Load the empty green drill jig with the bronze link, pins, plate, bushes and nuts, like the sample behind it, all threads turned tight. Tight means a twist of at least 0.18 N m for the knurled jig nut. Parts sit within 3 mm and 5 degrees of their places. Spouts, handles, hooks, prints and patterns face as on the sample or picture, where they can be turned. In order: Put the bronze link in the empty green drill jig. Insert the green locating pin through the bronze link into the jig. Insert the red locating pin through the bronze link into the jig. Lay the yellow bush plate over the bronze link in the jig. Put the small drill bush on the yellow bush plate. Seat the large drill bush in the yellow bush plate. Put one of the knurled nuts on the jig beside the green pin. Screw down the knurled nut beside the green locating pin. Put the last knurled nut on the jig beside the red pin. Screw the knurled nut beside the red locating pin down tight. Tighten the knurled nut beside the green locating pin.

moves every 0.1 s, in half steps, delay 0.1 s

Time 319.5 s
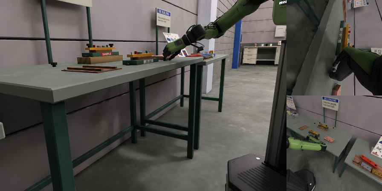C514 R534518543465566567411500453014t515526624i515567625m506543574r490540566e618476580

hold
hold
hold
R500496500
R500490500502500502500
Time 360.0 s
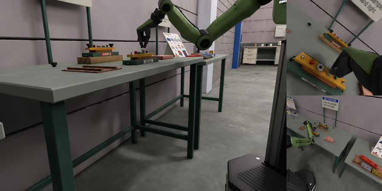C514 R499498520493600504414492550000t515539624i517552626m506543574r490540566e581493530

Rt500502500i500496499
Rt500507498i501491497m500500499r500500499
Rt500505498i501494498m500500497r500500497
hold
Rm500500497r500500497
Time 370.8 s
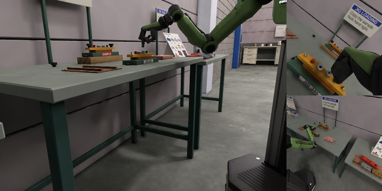C514 R500498520468594511411466530000t524545581i517548625m506543577r490541567e592498541

hold
hold
R502506500t499500500
R502514500
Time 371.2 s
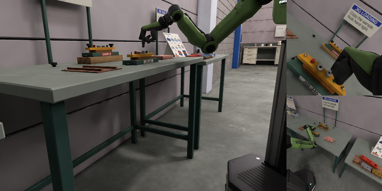C514 R500498520468594511411466530000t522544580i518546624m506544574r490541566e592498541

R500520502
R500522502500498500500
R500518500
R500514500
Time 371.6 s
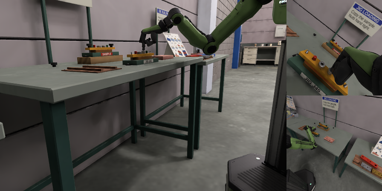C514 R500502520468594511411466530000t522544581i518546624m506544574r490541566e594499542

R500516500i499502501
R500522502
R500528504502498498500
R500530504
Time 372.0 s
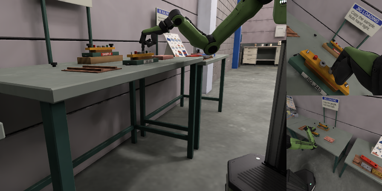C514 R500503520467594510411465529000t521544581i517551625m506544574r490541566e595500542

R498534504i500498499
R498538506
R496542506500500494500
R496544506i501495499
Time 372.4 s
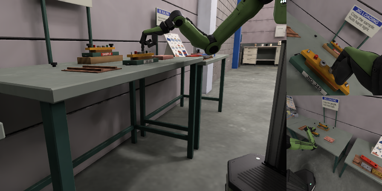C514 R501503519465593510411463527000t521544581i516554626m506544574r490541566e596500543

Ri501493498
hold
Ri501493498
R494544506i501492498
hold
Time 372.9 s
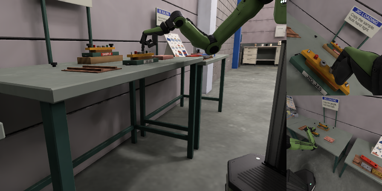C514 R501503519464593510411463527000t521544581i516554626m506544574r490541566e597500544

Ri502489497
Ri502488496
Ri502487496
R496544506
Ri502486495
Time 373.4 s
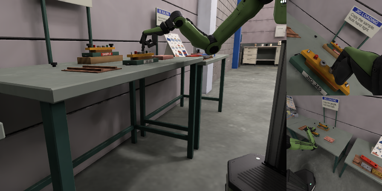C514 R501503520464593510411463527000t521544581i516552626m506544574r490541566e596500544

Ri502488496
hold
R500540504
Ri502488495
R500540506i502487495
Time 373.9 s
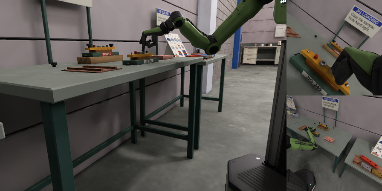C514 R500504520464593510411463527000t521544581i517551625m506544574r490541566e596500544

R500538506i503485494
R500538506
R500538504i502484494
R500538500i499484493
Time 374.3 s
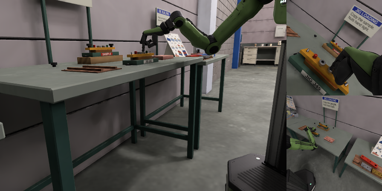C514 R501504521464593510411463527000t521544581i522551626m506544574r490541566e597500544

Ri497484493
Ri496488495
R502536508502502492500i501489495
Ri502490496
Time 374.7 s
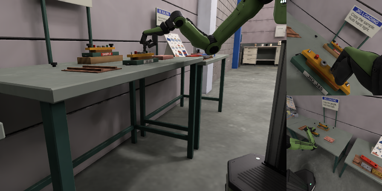C514 R501504519464593509411463527000t521543581i519545624m506544574r490541566e597500544

Ri501489495
hold
R502536510
Ri502490496
Ri502491496
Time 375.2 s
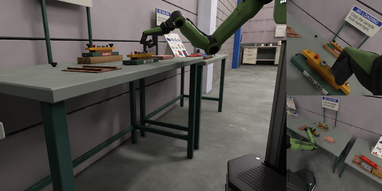C514 R501504519464593509411463527000t521543581i518545623m506544574r490541566e597500544

R500536510
Ri501491496
Ri501492496
Ri501493497
hold
R500536510i501492496
R500530510i500494497
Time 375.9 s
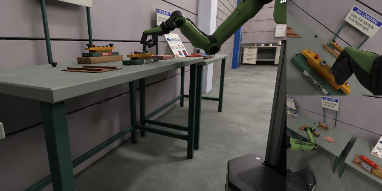C514 R501503519464593509411463527000t521544580i517546624m506544574r490541566e597500544

R500520508502504492500
R500508508i501492496
R502494506502504494500
R502478502502504496500i501493497
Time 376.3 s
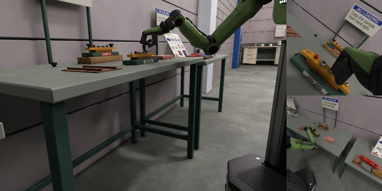C514 R501503520468594511411466529000t521544580i518541621m506544574r490541566e595500543

R502460496500504500500i499500500
R504448494500506500500i499505503
R506442496500506500500i499506503
R504452498
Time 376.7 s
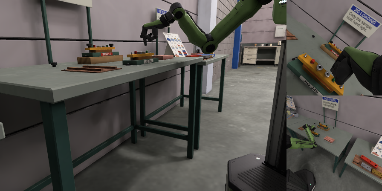C514 R502493519468594511412466532000t521544580i518544623m506544574r490541566e590497540

R504466498i499504501
R502484500
Ri500502501
R500500502
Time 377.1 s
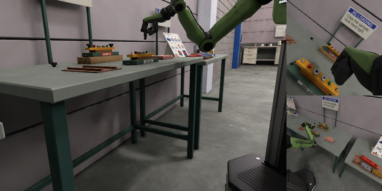C514 R502488519468594512412466533000t521544580i518546624m506544574r490541566e588496539

hold
R500500500500500500500
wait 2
Rt499501502i499503501
Rt499498518i498517504
Rt497481538i497537504
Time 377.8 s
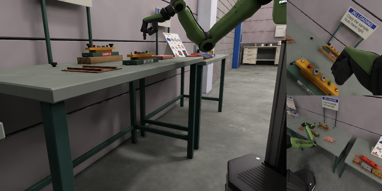C514 R502488519468594512412466533000t521544581i517548625m506544574r490541566e588495540

Rt495458540i498547499
Rt495448524i500535497
Rt497461506
Rt499482499i500511497
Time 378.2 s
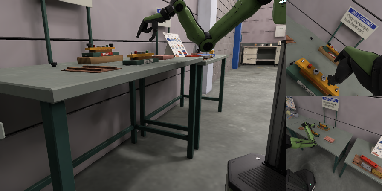C514 R502488519468594512412466533056t515500625i515597626m506544574r490541566e588496540

Rt500494499i500507498
Rt500497499
R498500500t500510501i500489501
R492498500504498496500i500483502
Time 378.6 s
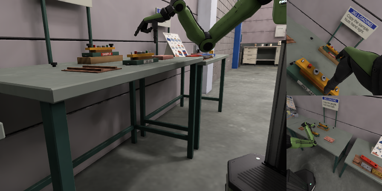C514 R502488519468594512412466533071t515489623i515605624m506544574r490541566e588496540

R482496503508496494500t500515501i500485501
R466494504512492489500t500512500i500488500
R454492506515488483500t500511500i500489500
R442488507521482479500t500512500i500490500
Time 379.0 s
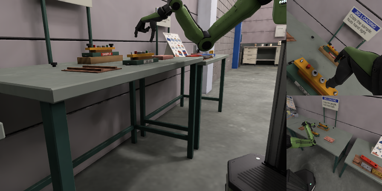C514 R499488520473595516409469528046t515504625i515587626m506544574r490540566e585494536

R436486509523478479500t500509500i500495500
R436486511523474479500t500503500i500497500
R438488511523472479500t500502500
R442490509521472479500t500500499i500497500
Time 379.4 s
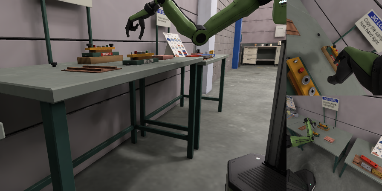C514 R484485522486595529401484506031t515515625i515577626m506544574r490540566e571482525

R448490509519472481500t500506499i500492499m500500498r500500498
R458490506515476485500t500501500i500501500m500499500r500499500
R470494503512480491500i500502500m500500501
R480496503508486496500i500504500m500500501r500500501
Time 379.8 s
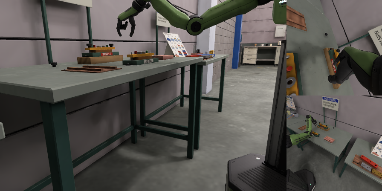C514 R475483524492592538401497487025t515518624i515573625m506543573r490540565e566473520

R488498503504492498500
hold
hold
R500500498500500500500
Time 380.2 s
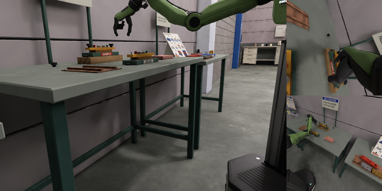C514 R472482525492591541402500480028t515517624i515577625m506543574r490540566e564469518

hold
R500498500
B502500500
B508500500
B518500500
B529500500
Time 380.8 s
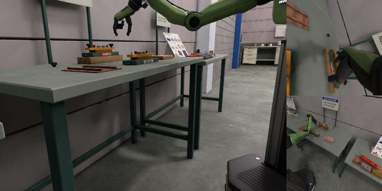C514 R470482524492591541402500480028t515517624i515577625m506543574r490540566e560469517

B539500500
B547500500
B554500500
B560500500
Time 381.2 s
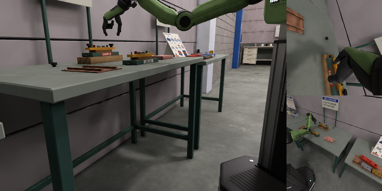C514 R456482518492591541402500480028t515517624i515577625m506543574r490540566e548469512

B564500499
B567500499
B568500500
B567500500
